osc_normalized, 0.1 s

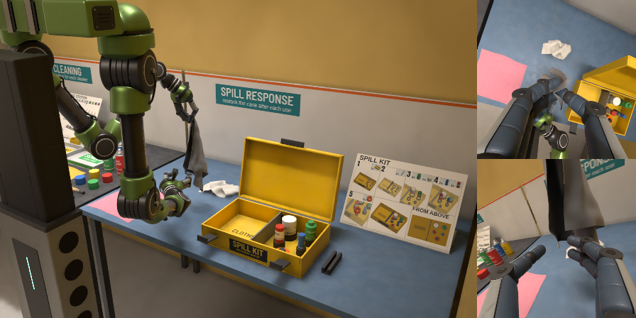R 527 15 1012, 94 34 0, 33 -92 -20, 33, tips 0 -26 145, 12 25 147, -12 24 146. L 587 2 1247, 38 0 -93, 24 -97 10, 0, tips 0 5 145, 12 -3 147, -12 -1 147. Base. Camera -700 -1067 1736, 78 50 -38, 54 -84 -1

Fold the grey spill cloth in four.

[0.017, 0.007, 0.002, 0.000, 0.000, 0.000, 0.48, 0.000, 0.000, 0.000, 0.000, 0.000, 0.000, 0.000, 0.000, 0.000, 0.000, 0.000, 0.000, 0.000, 0.000, 0.000, 1.00, 0.000, 0.000, 0.000, 0.000, 0.000, 0.000, 0.000, 0.000, 0.000, 0.000, 0.000, 0.000]
